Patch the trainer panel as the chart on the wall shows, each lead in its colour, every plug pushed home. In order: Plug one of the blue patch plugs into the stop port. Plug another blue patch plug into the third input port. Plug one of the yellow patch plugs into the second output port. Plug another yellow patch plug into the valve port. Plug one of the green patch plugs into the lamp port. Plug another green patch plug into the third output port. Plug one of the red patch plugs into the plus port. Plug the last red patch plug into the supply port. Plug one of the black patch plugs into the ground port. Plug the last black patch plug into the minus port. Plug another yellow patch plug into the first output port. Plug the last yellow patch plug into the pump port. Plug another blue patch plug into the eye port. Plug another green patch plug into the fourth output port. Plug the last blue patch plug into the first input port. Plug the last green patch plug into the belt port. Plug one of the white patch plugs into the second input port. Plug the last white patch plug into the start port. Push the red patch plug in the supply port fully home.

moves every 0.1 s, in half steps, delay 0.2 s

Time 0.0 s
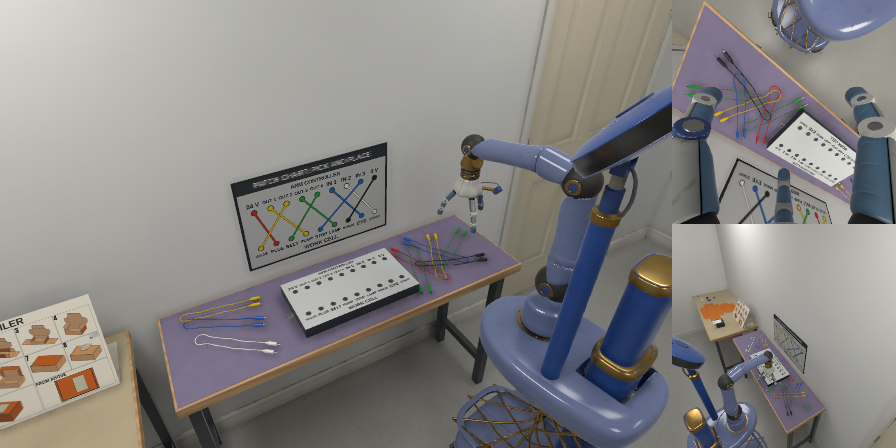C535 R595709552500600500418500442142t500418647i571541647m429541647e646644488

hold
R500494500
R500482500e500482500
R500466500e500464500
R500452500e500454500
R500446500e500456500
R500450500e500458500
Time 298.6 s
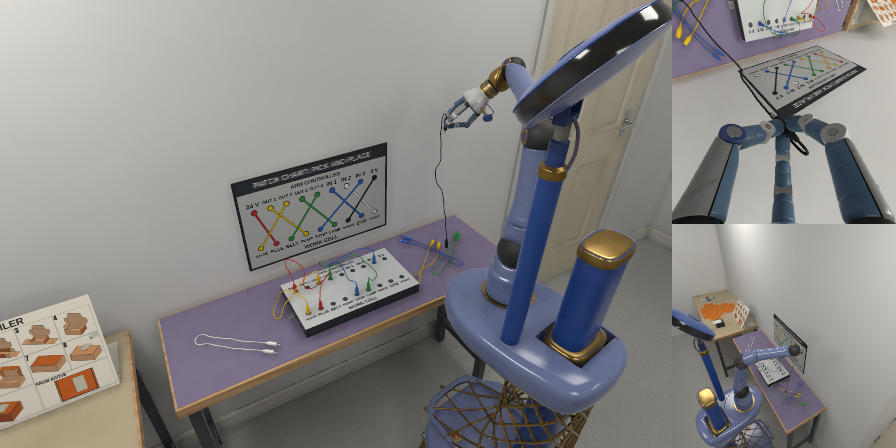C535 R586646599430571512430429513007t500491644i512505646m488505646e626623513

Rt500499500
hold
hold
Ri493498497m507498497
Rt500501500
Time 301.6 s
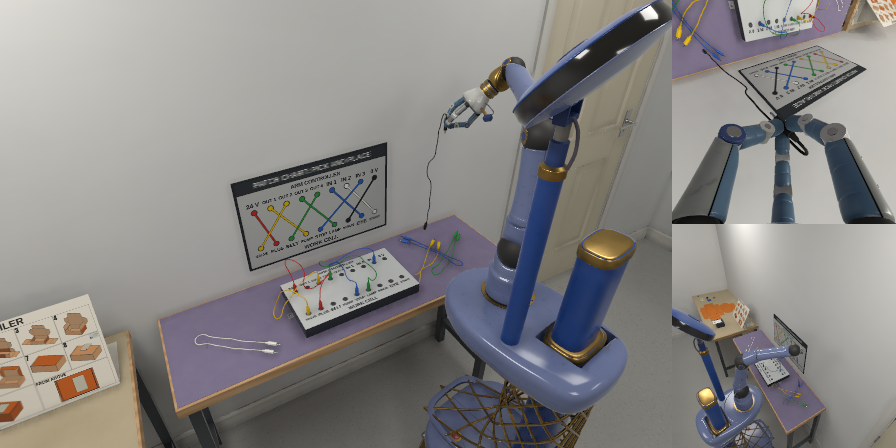C535 R586646599430571512430429513007t500491644i512504646m487505646e626623513

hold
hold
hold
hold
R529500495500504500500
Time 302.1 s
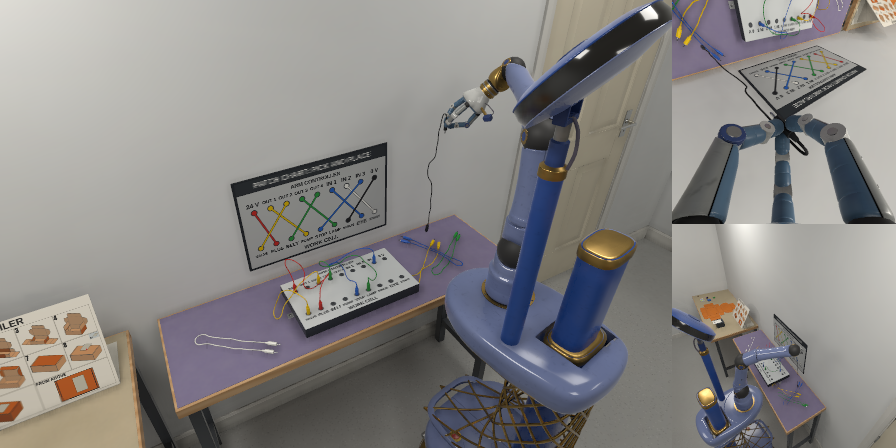C535 R586646599430571512430429513007t500491644i512504646m487505646e626623513

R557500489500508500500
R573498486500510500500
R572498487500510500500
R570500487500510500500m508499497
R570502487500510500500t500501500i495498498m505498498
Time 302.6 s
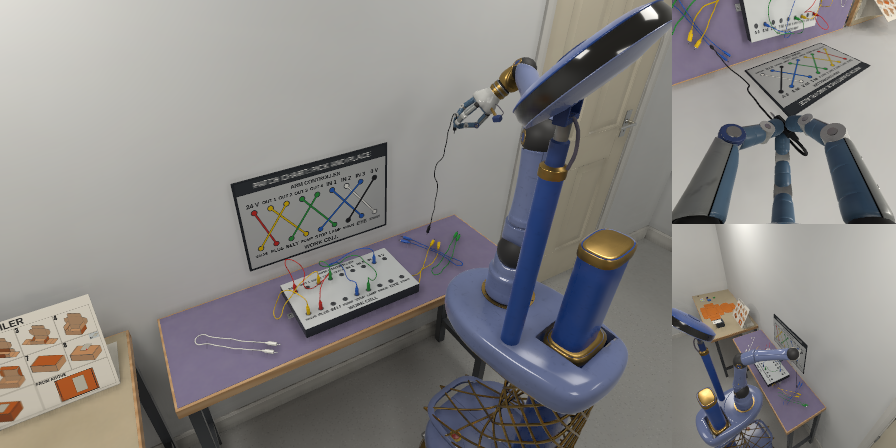C535 R596646598431570516431429516007t500491644i512504646m487505646e625623511

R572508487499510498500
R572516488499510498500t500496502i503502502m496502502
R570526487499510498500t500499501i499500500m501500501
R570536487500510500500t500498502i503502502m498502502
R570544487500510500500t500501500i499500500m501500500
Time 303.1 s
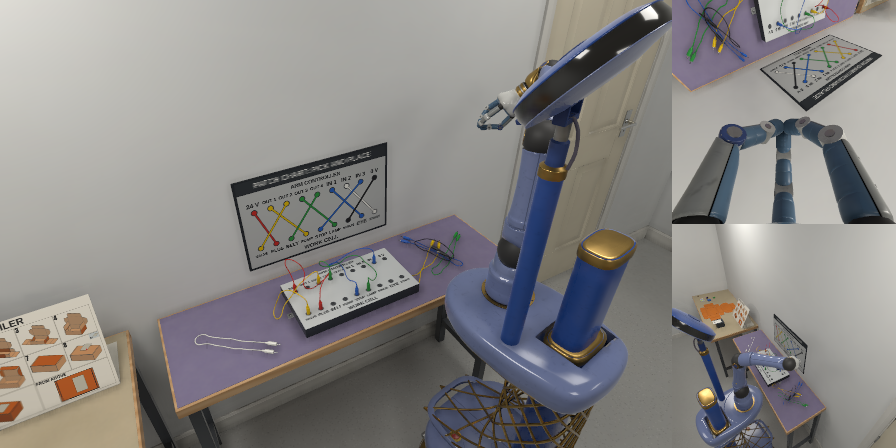C535 R615648595433570523433429522001t500491645i507504645m492504644e625623509

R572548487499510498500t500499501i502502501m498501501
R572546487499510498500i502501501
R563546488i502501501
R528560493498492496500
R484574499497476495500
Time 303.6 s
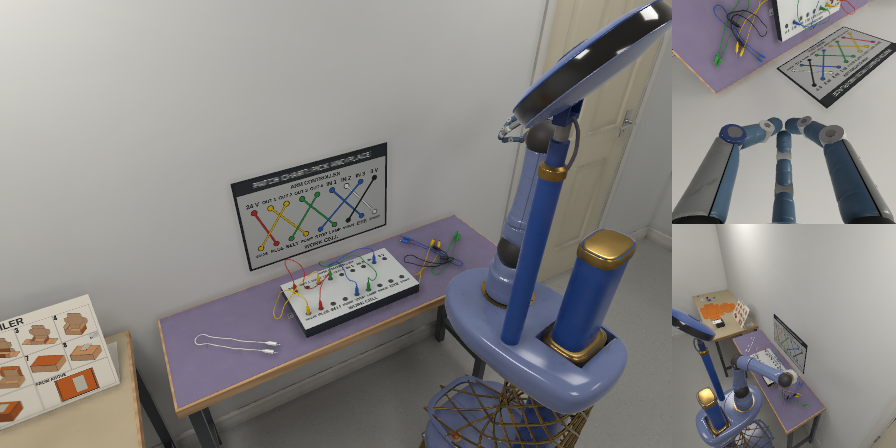C535 R633659592435570529436429528005t500489646i509505646m491505646e627623508

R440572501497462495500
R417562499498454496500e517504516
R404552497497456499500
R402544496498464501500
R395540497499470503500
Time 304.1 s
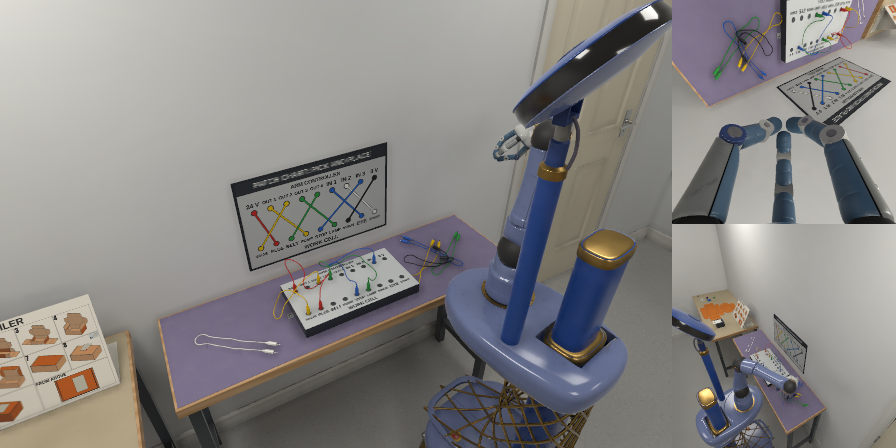C535 R627676590432572512429431513007t500489646i510506646m490505646e632624512

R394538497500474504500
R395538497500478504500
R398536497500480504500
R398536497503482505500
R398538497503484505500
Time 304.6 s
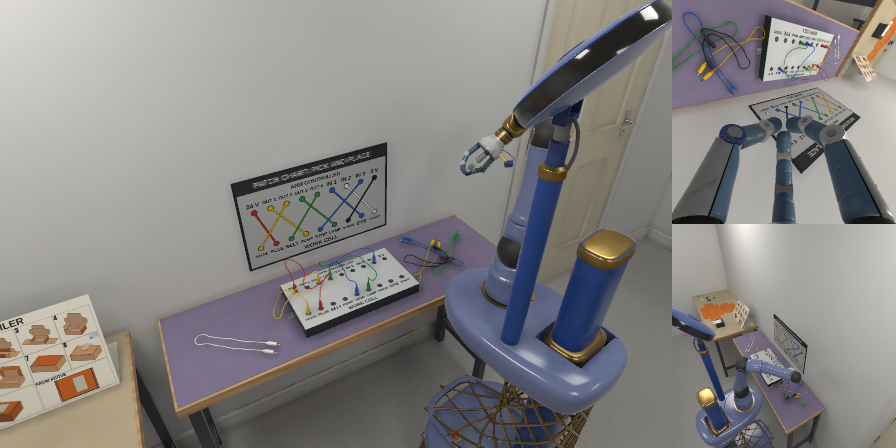C535 R600687589429570491430429494007t500489646i510506646m490505646e632624516

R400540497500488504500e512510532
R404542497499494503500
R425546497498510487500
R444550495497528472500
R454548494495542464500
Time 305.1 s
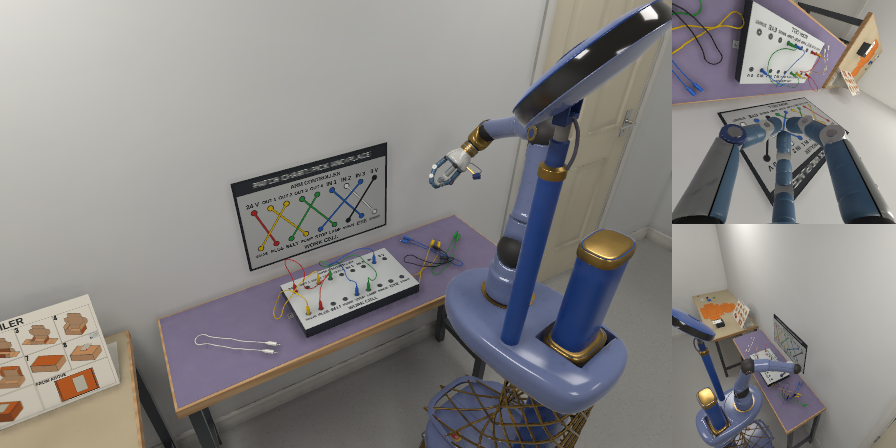C535 R574698587429567481434426484007t500489646i510506646m490506646e634627524

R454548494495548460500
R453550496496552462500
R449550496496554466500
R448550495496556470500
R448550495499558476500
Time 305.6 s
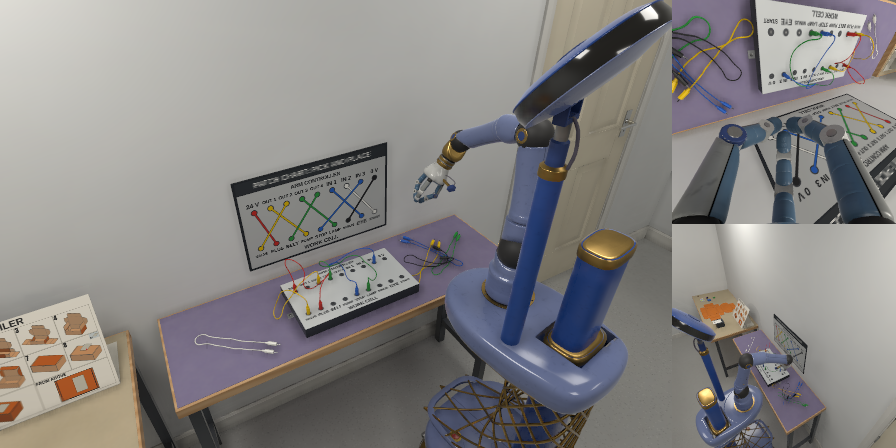C535 R560712586449586499415449513007t500489647i510506646m490505646e623624519

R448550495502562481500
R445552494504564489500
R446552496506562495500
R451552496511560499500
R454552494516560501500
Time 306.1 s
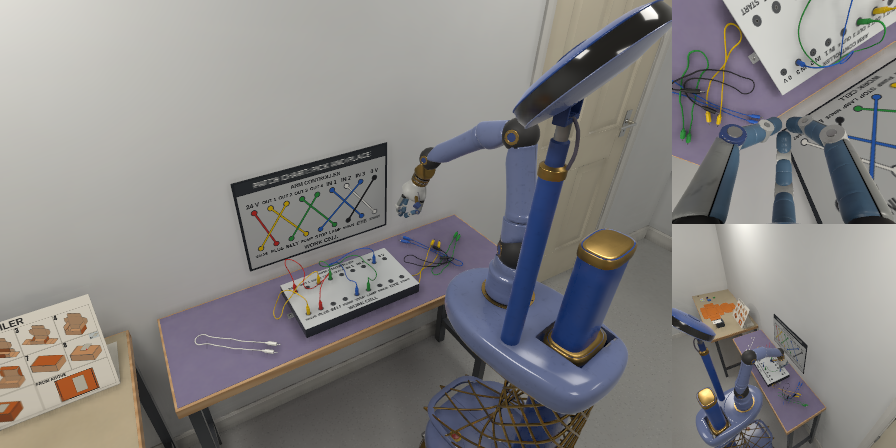C535 R548726584471594518425466557007t500489647i510506646m490506646e615626524

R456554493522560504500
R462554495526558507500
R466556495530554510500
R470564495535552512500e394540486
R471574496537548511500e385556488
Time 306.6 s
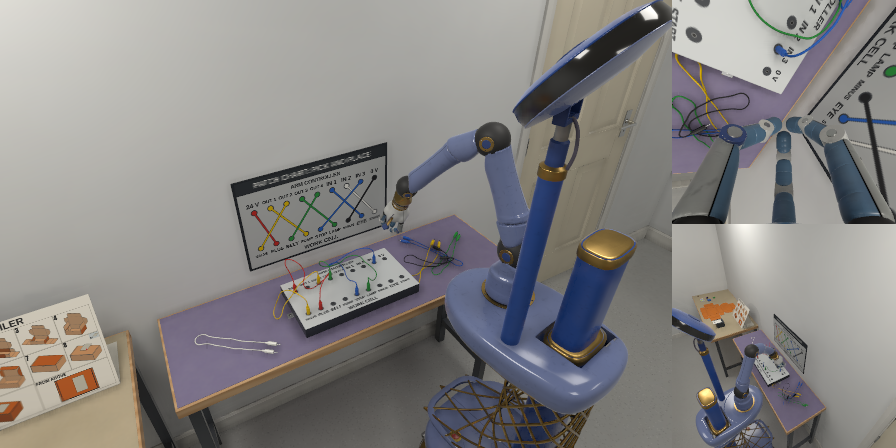C535 R536741583486590542463456582007t500489647i510506646m490506646e596630525

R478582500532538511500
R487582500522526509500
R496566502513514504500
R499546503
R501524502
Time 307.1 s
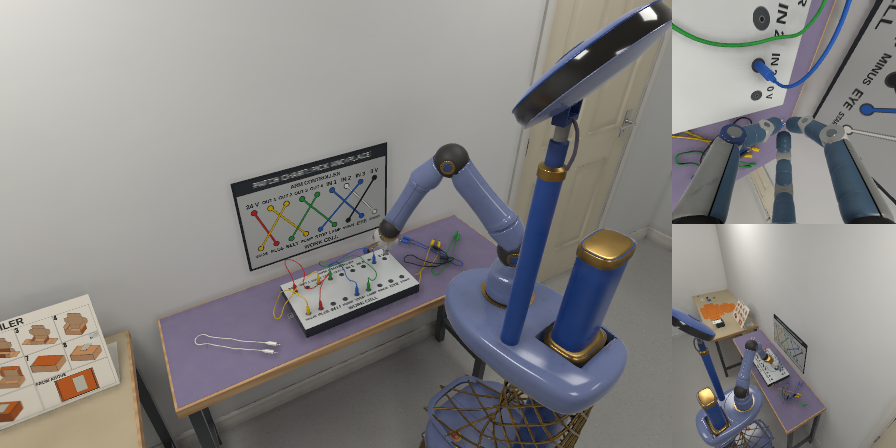C535 R530760583499575566497434575007t500489647i510506646m490506646e569644523

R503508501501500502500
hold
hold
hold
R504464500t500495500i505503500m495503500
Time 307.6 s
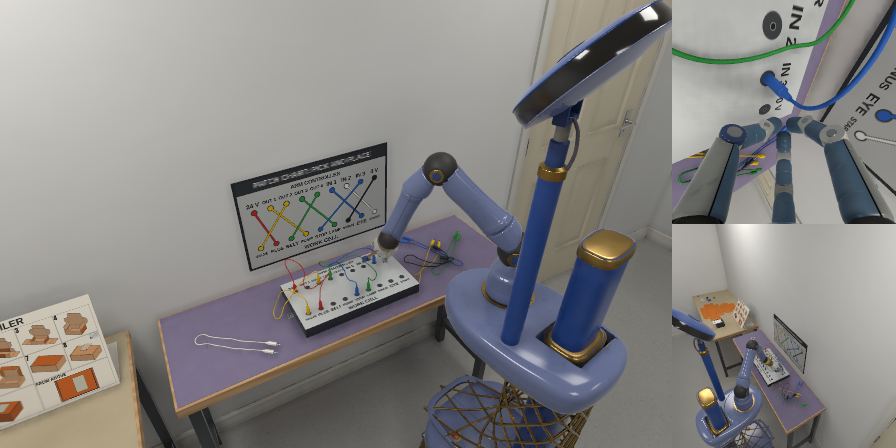C535 R530767583499573568499432573007t500489647i510506646m490506646e564648524

R510430502496504504500t500490500i508505500m492505500
R523424502481514516500
R536438504467522528500
R544454507459528530500
R547464508457530526500
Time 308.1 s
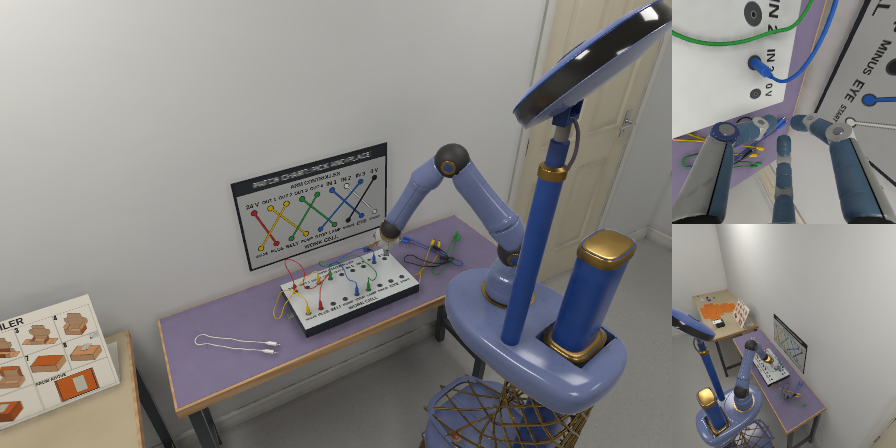C535 R532758583499575566503434575019t500482647i515509646m485508646e574640523

R553474507454532521500i501500500
R560480508454536516500
R564486508455540513500
R568490506460542509500
R579494505464546505500
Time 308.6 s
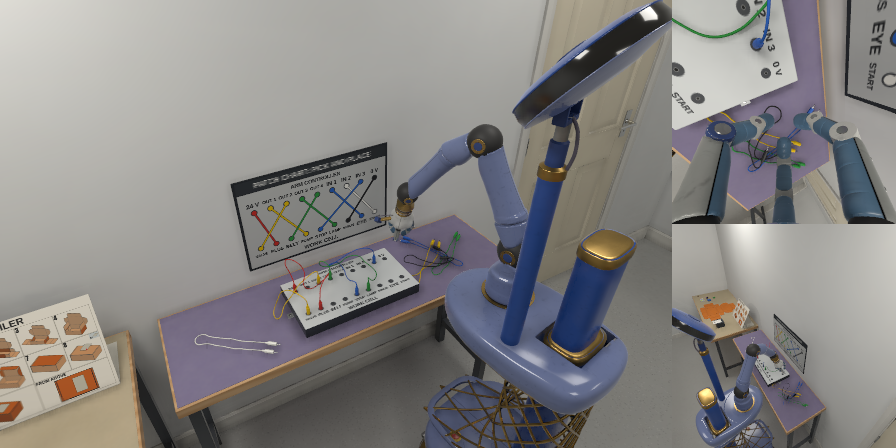C535 R546747584494594533540472587026t500479647i518511646m482510646e596631529

R589496504468552503500
R596500503477554503500
R598502504487556504500
R597506503496556509500
R595510502503556514500
